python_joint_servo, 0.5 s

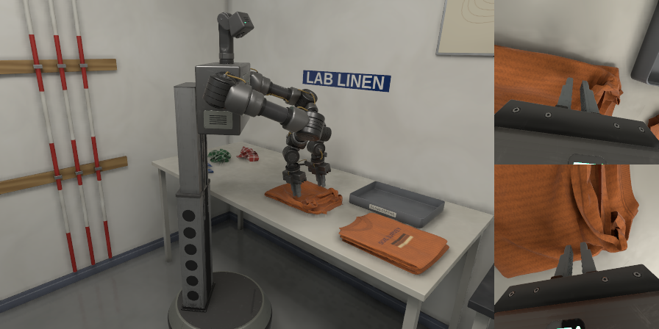R joints 70 -12 -120 87 -61 -30 -39, 381 63 65, 19 7 -98, 74 -67 10, 16. L joints 73 23 -117 90 -56 -29 24, 512 212 64, 22 9 -97, 73 -67 10, 16. Torso joints 904. Base. Camera 316 -1484 736, -11 94 -32, 99 12 1
right.servo_j([1.223, -0.215, -2.096, 1.527, -1.072, -0.519, -0.673])
right.gripper.move(0.016)
left.servo_j([1.279, 0.399, -2.034, 1.572, -0.985, -0.505, 0.424])
left.gripper.move(0.016)
torso.move(0.904)
base.move(0.000, 0.000, 0.000)

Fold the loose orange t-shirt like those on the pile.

right.servo_j([1.073, -0.274, -2.071, 1.366, -1.163, -0.667, -0.718])
left.servo_j([1.198, 0.467, -2.068, 1.580, -0.756, -0.599, 0.280])
